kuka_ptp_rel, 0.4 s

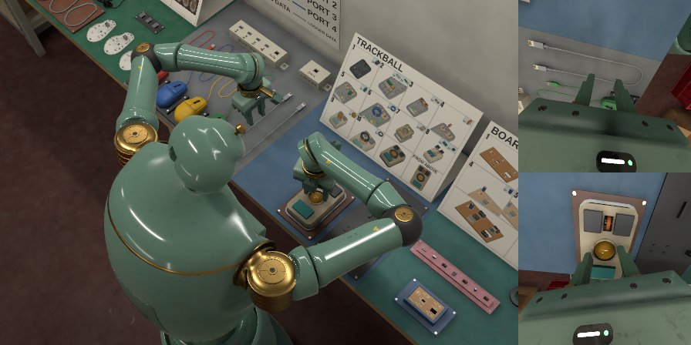R joints 97 23 -94 114 -129 104 39, 411 -47 68, 0 0 -100, 35 -93 0, 45. L joints 93 55 -80 119 126 -117 13, 449 237 116, 0 -1 -100, -100 -2 0, 36. Torso joints 247. Base. Camera -178 -669 1551, 30 45 -84, 74 -67 -9

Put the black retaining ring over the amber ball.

R: PTP_REL {A1 3.13, A2 0.14, A3 2.10, A4 0.65, A5 2.78, A6 2.54, A7 -0.99}
